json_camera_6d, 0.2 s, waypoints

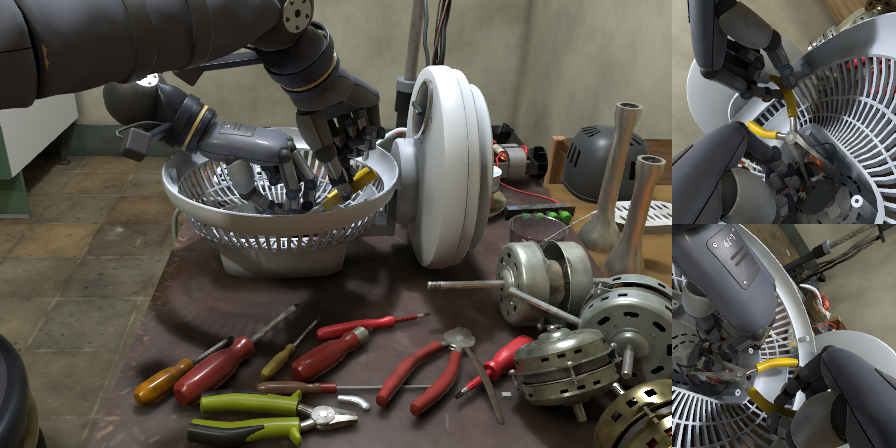R 13 -43 698, 30 90 30, 22 -38 90, 0, tips 17 38 124, 17 58 125, 7 45 63, -10 43 56, -22 42 51. L -56 -11 785, 37 81 44, -93 30 22, 0, tips 14 -38 122, 23 -49 124, 6 -58 125, -10 -41 60, -22 -40 55. Camera 396, 2 -89 -45
{"right": {"position": [0.013, -0.043, 0.698], "rotation": [-0.927, 0.209, 0.311, 0.217, -0.377, 0.900], "gripper": 0.000, "thumb": [0.017, 0.038, 0.124], "index": [0.017, 0.058, 0.125], "middle": [0.007, 0.045, 0.063], "ring": [-0.010, 0.043, 0.056], "little": [-0.022, 0.042, 0.051]}, "left": {"position": [-0.056, -0.011, 0.785], "rotation": [-0.048, 0.496, -0.867, -0.927, 0.302, 0.224], "gripper": 0.000, "thumb": [0.014, -0.038, 0.122], "index": [0.023, -0.049, 0.124], "middle": [0.006, -0.058, 0.125], "ring": [-0.010, -0.041, 0.060], "little": [-0.022, -0.040, 0.055]}}

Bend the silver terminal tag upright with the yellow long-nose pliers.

{"right": {"position": [0.015, -0.039, 0.698], "rotation": [-0.927, 0.208, 0.311, 0.217, -0.377, 0.901], "gripper": 0.000, "thumb": [0.020, 0.055, 0.117], "index": [0.020, 0.037, 0.115], "middle": [0.007, 0.045, 0.063], "ring": [-0.011, 0.043, 0.056], "little": [-0.021, 0.041, 0.051]}, "left": {"position": [-0.057, 0.001, 0.793], "rotation": [-0.048, 0.495, -0.867, -0.934, 0.287, 0.215], "gripper": 0.000, "thumb": [0.016, -0.038, 0.123], "index": [0.023, -0.048, 0.124], "middle": [0.006, -0.052, 0.123], "ring": [-0.011, -0.041, 0.060], "little": [-0.021, -0.040, 0.055]}}
